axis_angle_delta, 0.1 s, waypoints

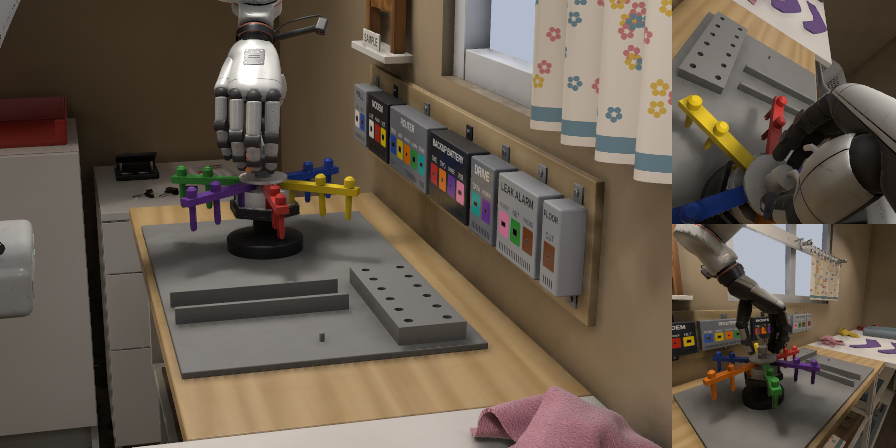R 575 35 168, 0 0 -100, -26 -97 0, 40, tips 21 36 176, 30 97 178, 6 97 178, -18 98 173, -39 101 155. Base. Camera 243 -1760 583, 23 93 -28, 97 -24 0

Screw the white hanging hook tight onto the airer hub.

position: -0.1 0.2 0.1; rotation: 0.00 -0.01 1.00 27.8; gripper: 4.1; thumb: 0.0 0.0 0.0; index: 0.0 0.1 0.0; middle: 0.0 0.1 0.0; little: 0.1 -0.1 0.0
base: 0.0 0.0 0.0
